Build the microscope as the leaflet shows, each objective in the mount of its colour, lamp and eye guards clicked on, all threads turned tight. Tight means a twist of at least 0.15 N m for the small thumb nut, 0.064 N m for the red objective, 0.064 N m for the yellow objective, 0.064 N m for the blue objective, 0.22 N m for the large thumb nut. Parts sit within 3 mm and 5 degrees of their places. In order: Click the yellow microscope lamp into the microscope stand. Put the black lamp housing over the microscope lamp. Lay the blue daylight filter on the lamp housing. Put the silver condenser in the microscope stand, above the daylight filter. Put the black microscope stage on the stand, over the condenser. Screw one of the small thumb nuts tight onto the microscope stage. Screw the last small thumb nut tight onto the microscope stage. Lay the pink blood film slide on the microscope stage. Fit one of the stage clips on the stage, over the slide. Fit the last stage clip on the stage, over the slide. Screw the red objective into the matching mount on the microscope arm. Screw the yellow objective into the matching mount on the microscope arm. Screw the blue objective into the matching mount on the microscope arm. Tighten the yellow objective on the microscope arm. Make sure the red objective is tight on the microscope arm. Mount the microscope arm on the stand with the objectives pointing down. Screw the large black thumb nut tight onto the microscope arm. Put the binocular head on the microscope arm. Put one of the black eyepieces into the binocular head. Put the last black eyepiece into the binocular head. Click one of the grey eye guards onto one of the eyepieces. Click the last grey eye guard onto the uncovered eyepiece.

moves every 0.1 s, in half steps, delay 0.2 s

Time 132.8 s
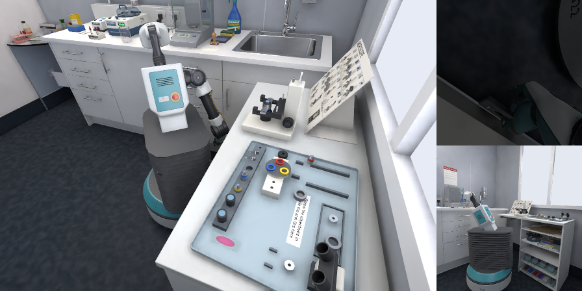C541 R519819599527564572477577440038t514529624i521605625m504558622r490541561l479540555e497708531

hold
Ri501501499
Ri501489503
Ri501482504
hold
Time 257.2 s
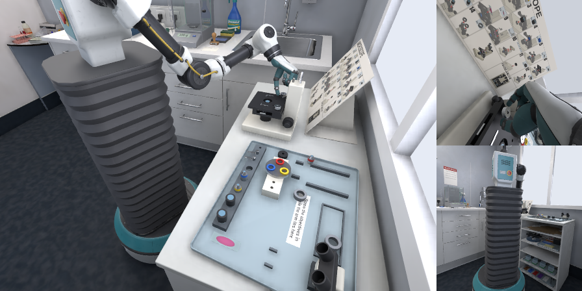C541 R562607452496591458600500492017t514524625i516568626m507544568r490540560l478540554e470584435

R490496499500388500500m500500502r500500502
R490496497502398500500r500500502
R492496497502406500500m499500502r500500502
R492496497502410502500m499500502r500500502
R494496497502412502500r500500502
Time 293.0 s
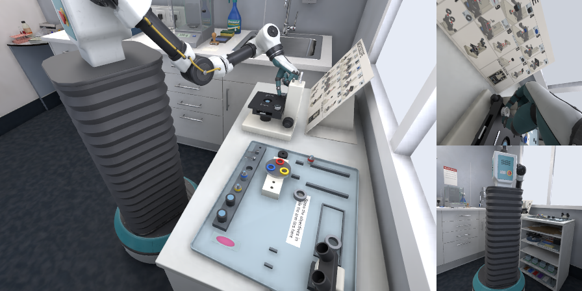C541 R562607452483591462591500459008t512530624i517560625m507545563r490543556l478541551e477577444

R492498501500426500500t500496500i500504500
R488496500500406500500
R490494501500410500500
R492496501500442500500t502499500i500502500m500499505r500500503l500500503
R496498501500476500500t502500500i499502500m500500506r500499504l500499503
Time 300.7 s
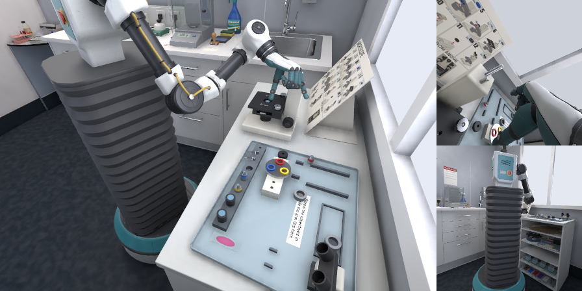C541 R554590414504590457587475456070t515488623i515602625m506543574r490540566l479539559e470583403

B500509482
R497496504 B501519464
B502528449
B503532440
B503533438
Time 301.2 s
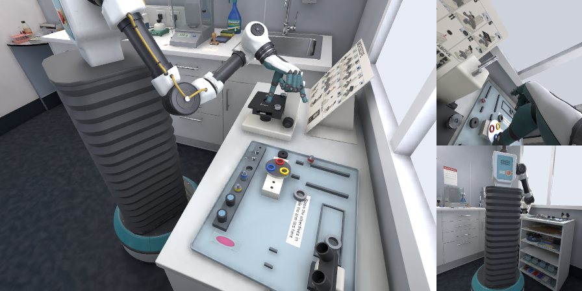C541 R548591407500590457583476450071t515488623i515603625m506543574r490540566l479539559e461583404

B503530443
B502523455
B501513473
hold
hold
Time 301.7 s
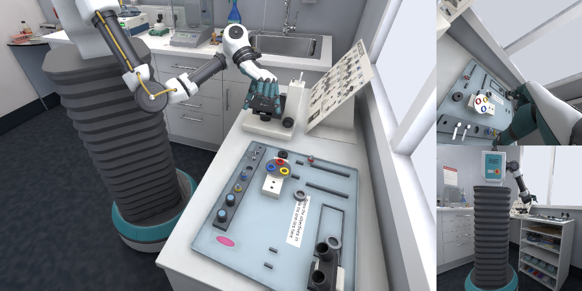C541 R527590394493590457572475435071t515488623i515603625m506543574r490540566l479539559e443582404

hold
hold
hold
hold
hold
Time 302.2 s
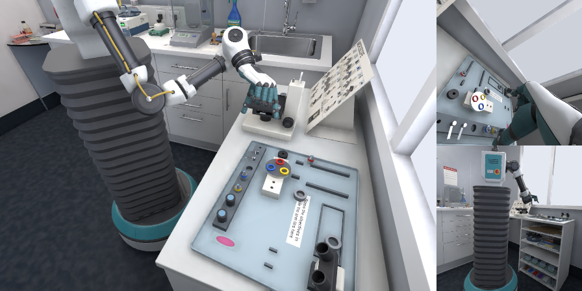C541 R527590392492590458571476434071t515488623i515603625m506543574r490540566l479539559e443583405

hold
hold
R503496478502508498500t500509502i500490501
R504496454505516495500t500512502i500488501
R507496420507526493500t500513501i500489499
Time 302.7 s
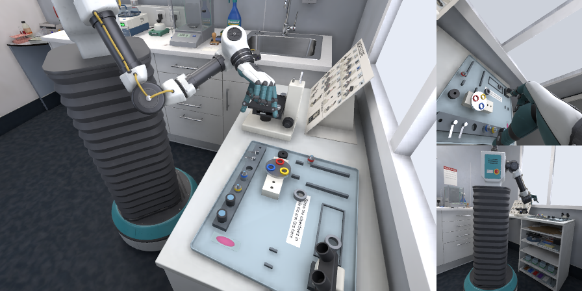C541 R527590392492590458571476434070t515488623i515602625m506543574r490540566l479539559e443582403

R506498396510534489500t500510498i500491491
R501500377512542487500t500509492i500489484
R493506374512546487500t500511485i501489484
R483512375512548485500t501510484i501490490
R474522377512550485500t501511489i500497497
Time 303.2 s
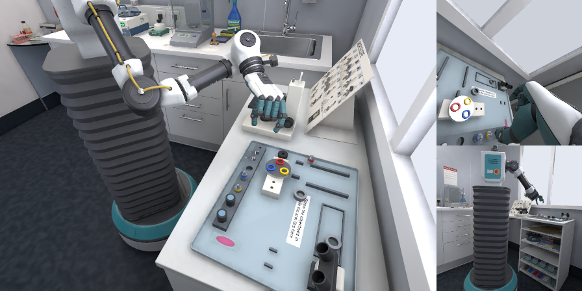C541 R528591368489594468548477415040t515507620i515580614m506543574r490540566l479539559e445566380

R463534386514550486500t500505495i500496499
R454548393514550486500t500503498
R446560404512548485500i500498499
R443572416512546487500t501505499i501495499m500500498r500500499l500501499
R437582429512542487500t500501500i500498500m500501500r500500501l500501500
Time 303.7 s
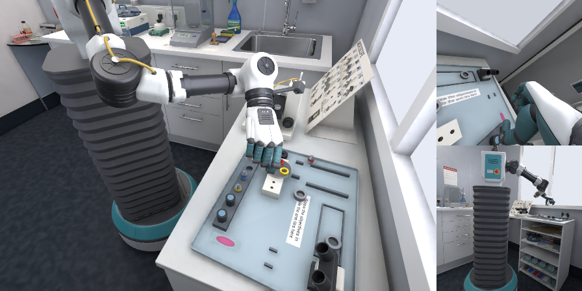C541 R520601338490598484504485401025t516519606i517573607m506543574r490540566l479539559e442545363

R435590443512538487500t500506499i501494498m500500498r500500498l500501498
R437590455510534489500t500500501i500503501m500500501r500500501l500500501
R444588466507530491500
R455576478505524495500
R465558487503518496500t500499500
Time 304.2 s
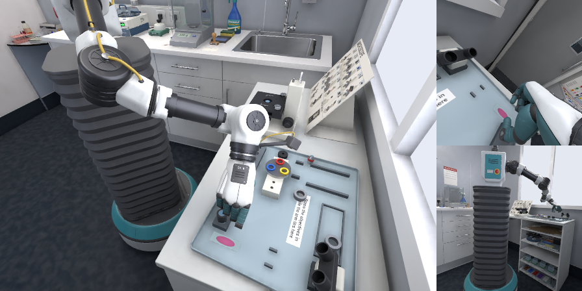C541 R505624322497600497469496405019t516523606i517570607m506543573r490540565l479539559e437551365

R475538493503512496500
R484522496
R492508499500502498500
R495500503500502500500
hold
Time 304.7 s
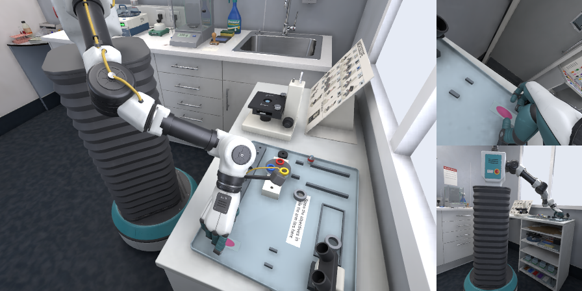C541 R498636319500600500458500409022t516522607i517573608m506543574r490540566l479539560e436558369

hold
hold
hold
R500494502
hold
hold
R499494504
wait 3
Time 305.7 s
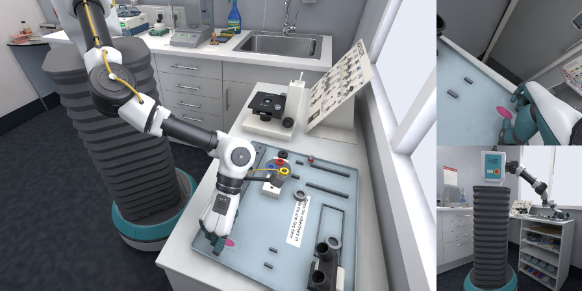C541 R498636319500600500457500410022t516522607i517573608m506543574r490540566l479539560e437558369

R495508503
R495522505
R495526505
R497518504
R497510504
hold
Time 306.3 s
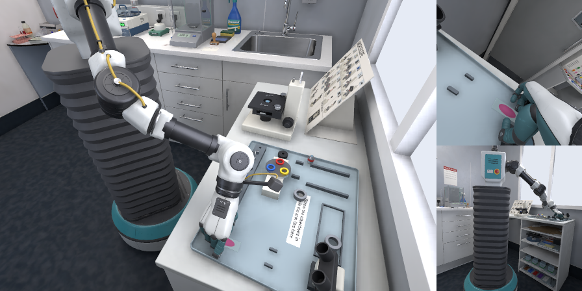C541 R498641319500600500457500410022t518521607i517573608m506543574r490540566l479539560e438562373

hold
Rt499505500i500495500
hold
hold
Ri500495501
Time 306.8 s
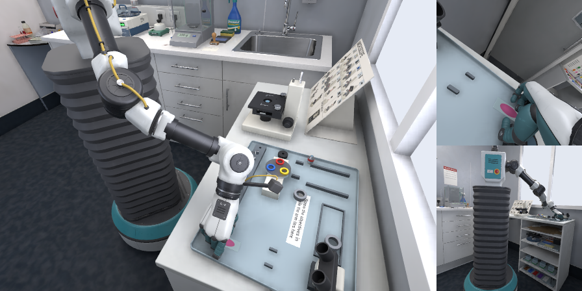C541 R498641319500600500457500410018t518524607i517570607m506543574r490540566l479539560e439562374

hold
Rt499503500i500495501
Rt500503500i501495500
Rt500503500i501495500
Rt499504500i500495500
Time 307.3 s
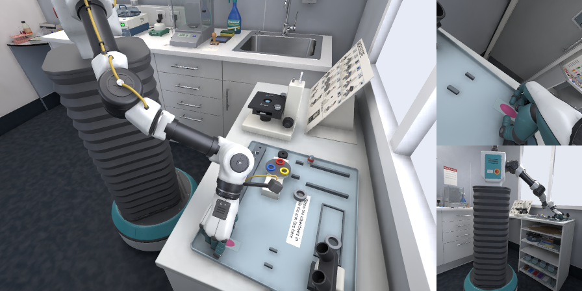C541 R498641319500600500457500410012t518527607i518564608m506543574r490540566l479539560e439562374

Rt499501499i500498499r500500499l500500499
Rt499503498i501496498m500500497r500500497l500500497
Rl501500497
Rt499504498i501495498m500500497r500500497
R497494506m500500497r500500497l501501498
R497488506
R497482504m500500497r500500497l500500498
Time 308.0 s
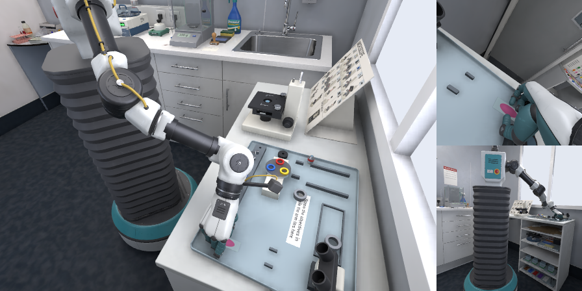C541 R498641319500600500457500410012t519528607i518564608m506543571r490540563l479539557e438562373

R497478504m500500497r500500497l500500498
R498474502
R498472502t499502499m500501498r500501499l500501498
R498472502i500496499m500501500r499502500l500501500
R500476502m500500501l500500501
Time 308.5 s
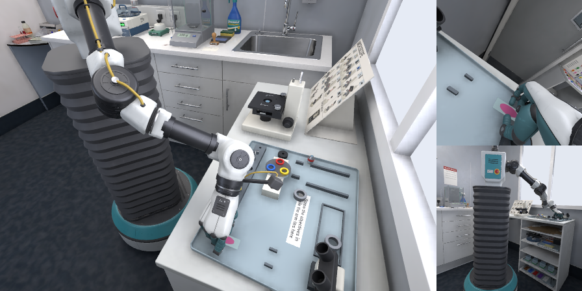C541 R498638319500600500457500410011t518528607i518564608m506544566r490540559l479540554e436558369

R500484502r500501501
Ri501495498
hold
R499494504
hold
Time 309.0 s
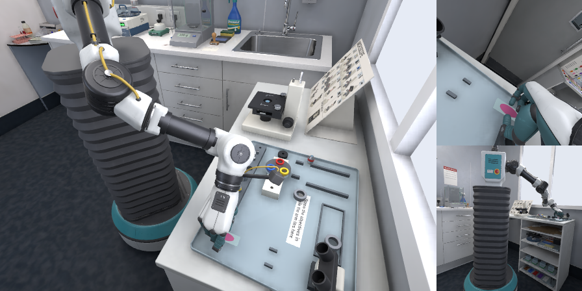C541 R497635319500600500457500410012t518528607i517564609m506544567r490542560l478540554e436555367

hold
R502490502498498500500
R506486503496498501500
R506484501494498503500
R506484503494498503500
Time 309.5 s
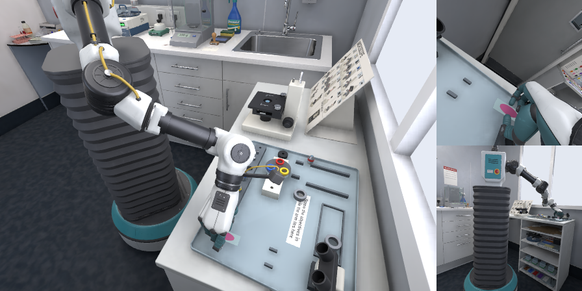C541 R498634319500600499458499409012t518528607i518564609m506544567r490542560l478540554e436555367

R506484503494496503500
R508486503494496501500
R508486503494498503500
R506484503494498503500
R506484503494498503500
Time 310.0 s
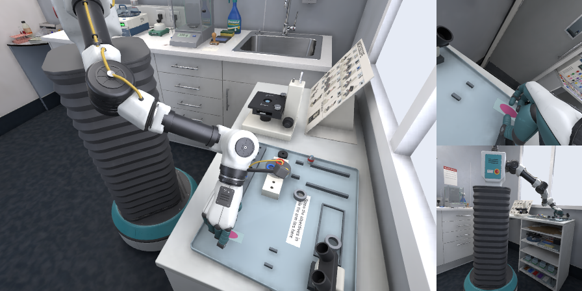C541 R500631319498600494460494408012t518528607i518564609m506544567r490542560l478540554e437557368

R506484501494498501500
R508484501494498501500
R508484503494496503500
R508486503494496503500
R506486503494498503500
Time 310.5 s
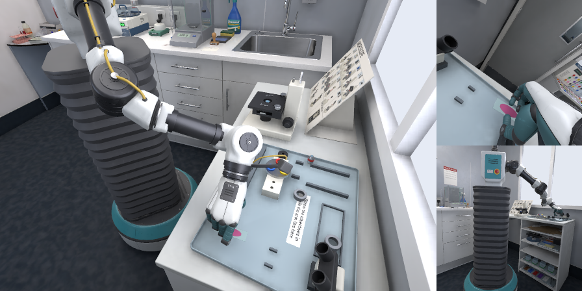C541 R502628318496599488462488408012t518528607i518564609m506544567r490542560l478540554e439558370

R506484503494498503500
R506484503494498503500
R508484501494498503500
R506486501494498503500
R506484503494496501500
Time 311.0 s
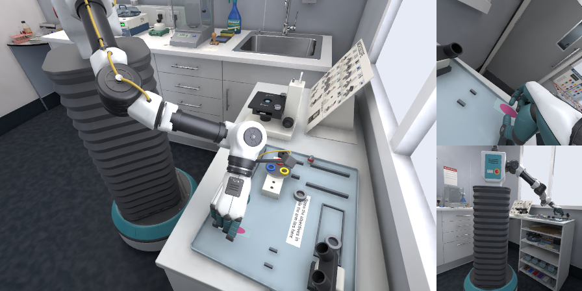C541 R504625318493598483465482408012t518528607i518564609m506544567r490542560l478540554e440560372

R506486503494496501500
R506484501494498503500
R506486503494498503500
R508484503494498503500
R506486503494498503500
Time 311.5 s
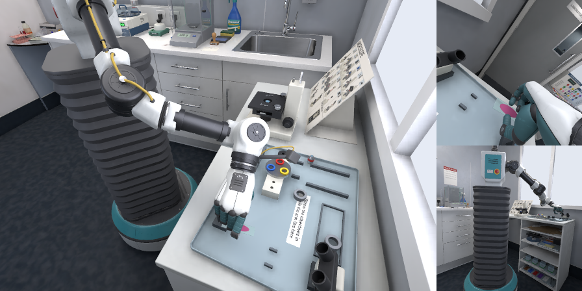C541 R506622318491597478467476409012t518528607i518564609m506544567r490542560l478540554e442561374

R504488503
hold
hold
hold
hold
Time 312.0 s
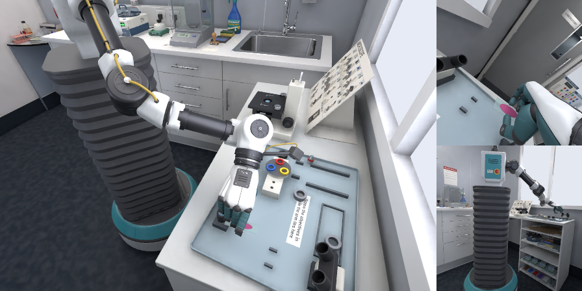C541 R507620318490596474469472409012t518528607i518564609m506544567r490542560l478540554e443562375

R497490524502494500500
R498482548502486500500
R497472578504476501500
R496468600506472503500
R498464619508466503500t501502499m500500501
R503466630508464503500i501495497
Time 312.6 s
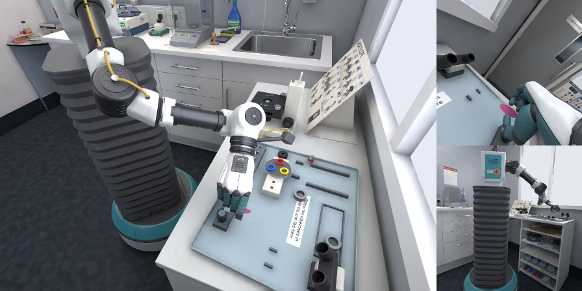C541 R507616332493597475482474405012t518528607i518564609m506544567r490542560l478540554e435557368

R508468636510462503500t501503498i501494497m500500499
R514472637510462503500r500500499l500500499
R520476636510460503500t499504498m500501498r500500498
R526478637510460503500m500501498l500501498
R530480635508460503500
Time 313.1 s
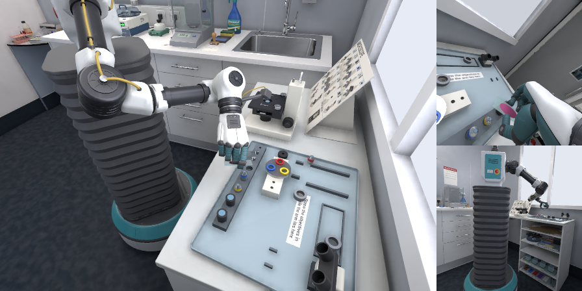C541 R509610365498598481515481403012t519527607i518564608m506544566r490542559l478540554e430562370

R534482636508460503500
R539486632508458503500
R543488631508458503500
R547492628508458503500
R552492624510458503500
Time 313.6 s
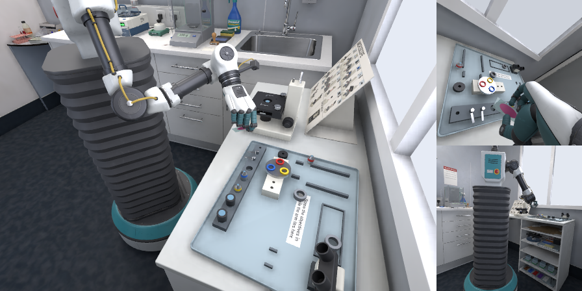C541 R518606399501599487549489414012t519527607i518564608m506545565r490542558l478541552e433585401

R558494623510458503500i501495498r499501499
R562494621510456503500r499501500
R565496616510456503500
R568496608510456503500
R563502589508462501500
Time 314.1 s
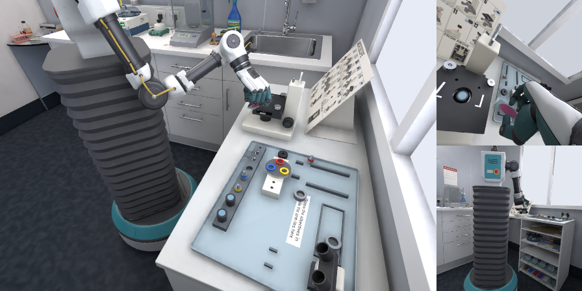C541 R534605430500600495578497438012t519528607i518564608m506545565r490542558l478541552e442588430

R553508570506470501500
R533518541504482501500
R512522518502492500500
R500518502502498498500t500503498
Rt499502498i500496498m500499501l501500501
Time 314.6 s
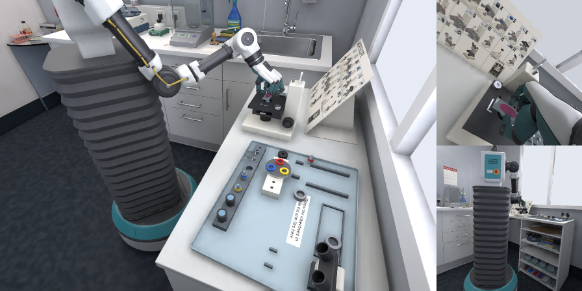C541 R545608446499600499590501457012t519528607i518564608m506545565r490543558l478541552e449585440

R496498499m500499502r500499501l501499501
Rr500499502l501499502
Rm500500502
hold
hold
R496498499
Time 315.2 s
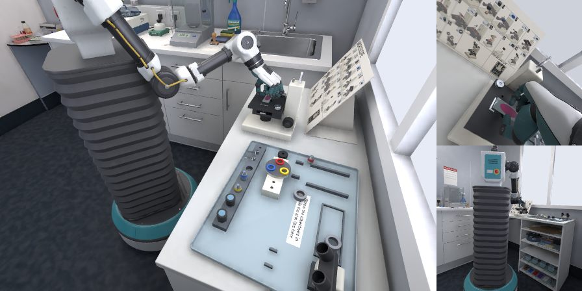C541 R545609446499600500590500457012t518528607i517564608m506544568r490542560l479540554e448585439

R496498497
hold
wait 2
R498498502502498498500
R500500500503498496500
R498506500
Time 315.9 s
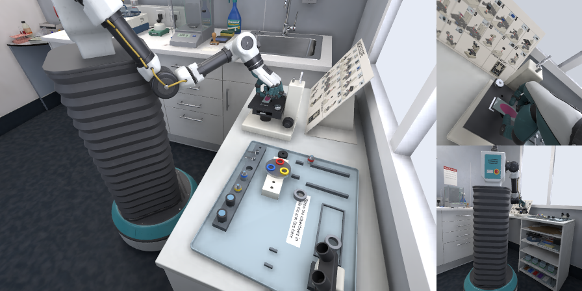C541 R545610445500600500590500457012t518528607i517564608m506544568r490542560l479540554e448586439

R498510500
R498508502
hold
hold
hold
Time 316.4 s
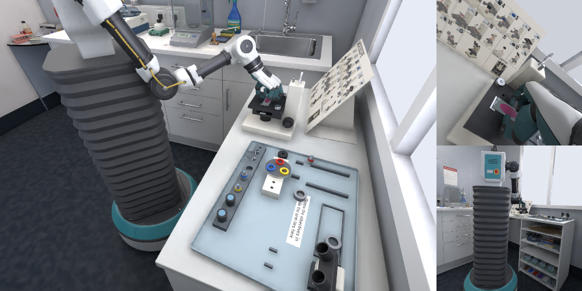C541 R545612445501600501591500458012t518528607i517564608m506544568r490542560l479540554e447586438

Rt500501499i501498499
Rt501500500i500499500
Rt500498500i500502500
R498494502t499495501i499505500
R498478502t499494500i499508499m500500502r500500502l500500501
R494462499t498496499m500500504l500499502
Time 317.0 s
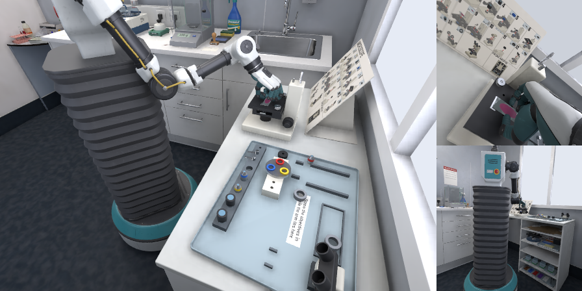C541 R545612445501600501591500458015t518526607i517566608m506544568r490542560l479540554e447586438

R475458493498498502500t499499499i500503500m500500505l501498503
R452466483495496505500r500500502l501499503
R433482461490492513500m500500503r500500502l500500502
R432496436487488520500r500500502l500500502
R467506417485486522500r500500502
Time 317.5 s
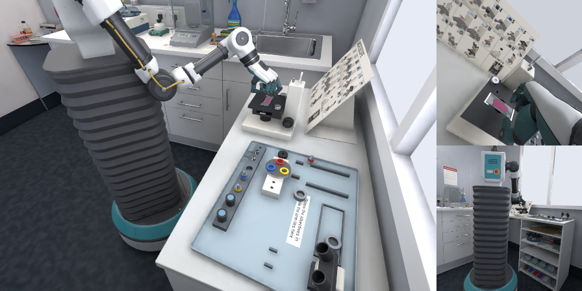C541 R537605441497600498592502460021t517522607i517572608m506544573r490541563l479539558e444587435

R510510411487488520500
R539512423490492517500r500499501
R546512444492494513500r500499501
R539508465495496507500
R525502479497498504500
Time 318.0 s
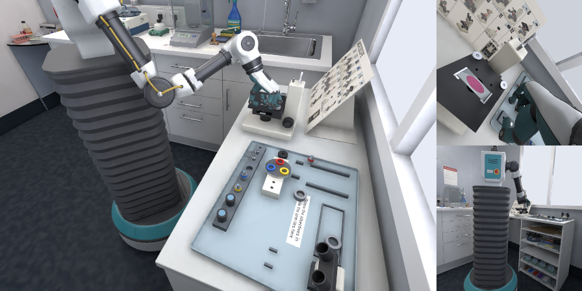C541 R538608421482597487594513468021t517522607i517572608m506544574r490541565l479539559e450583418

R511498491
hold
hold
hold
Rt500500501i500501502
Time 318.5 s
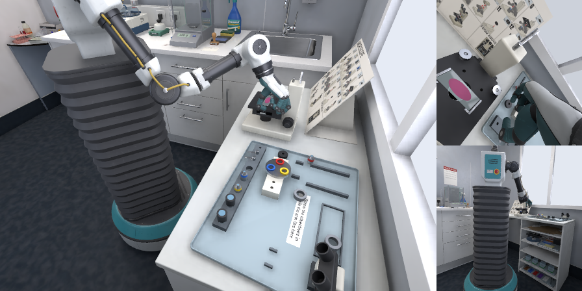C541 R542609418480597486594515469021t517522607i517572608m506544574r490540566l479539559e453581417

Rt500495508i498507510
Rt502483516i498520516
Rt499472515i498527513
Rt500472508i500521505
Rt498482501i501513499
Rt498492499
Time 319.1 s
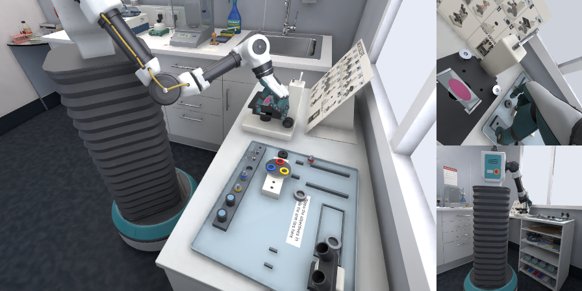C541 R542609418480597486594515469062t517496624i514600625m506544574r490540566l479539559e453581417

hold
hold
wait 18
R495502495498498500500t500507501i500488502
R491506491496494497500t500512502i500482502
R486512484495492495500t500515501i500484501
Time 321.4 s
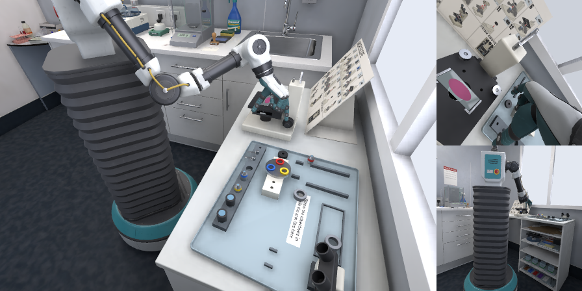C541 R542609418480597485594515469069t515489623i515603624m506544574r490540566l479539559e453581417

R483516479493490495500t500512500i500488500
R479522473491486493500t500510500i500488500
R478526471491484493500t500512500i500488500
R474528466491482493500t500512500i500488500
R474528466491482493500t500510500i500488500
